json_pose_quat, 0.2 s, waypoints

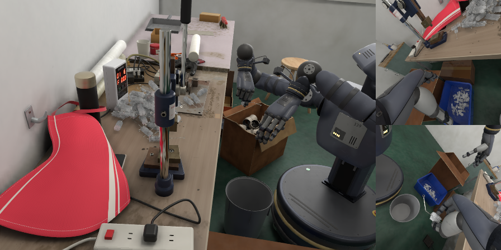R 350 -374 727, 2 -12 -99, 47 88 -9, 6, tips 15 33 124, 16 62 125, 7 45 63, -11 42 56, -22 42 51. L 546 -70 806, 0 0 -100, -100 0 0, 96, tips 15 12 123, 21 -106 124, 4 -106 125, -13 -107 122, -28 -104 102. Camera 1268 412 1328, -52 -67 -53, -81 59 5
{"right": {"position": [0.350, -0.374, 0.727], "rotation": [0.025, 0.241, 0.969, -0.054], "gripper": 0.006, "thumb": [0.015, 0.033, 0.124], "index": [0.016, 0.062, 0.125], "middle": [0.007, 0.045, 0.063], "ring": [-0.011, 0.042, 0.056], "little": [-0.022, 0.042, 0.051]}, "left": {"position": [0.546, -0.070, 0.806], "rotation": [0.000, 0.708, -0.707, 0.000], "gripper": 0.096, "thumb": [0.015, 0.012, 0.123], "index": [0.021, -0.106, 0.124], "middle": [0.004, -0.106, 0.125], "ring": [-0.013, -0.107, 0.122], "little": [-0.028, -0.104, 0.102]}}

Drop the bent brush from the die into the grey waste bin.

{"right": {"position": [0.349, -0.358, 0.676], "rotation": [0.009, 0.228, 0.972, -0.061], "gripper": 0.000, "thumb": [0.016, 0.043, 0.121], "index": [0.017, 0.052, 0.122], "ring": [-0.010, 0.042, 0.056]}}
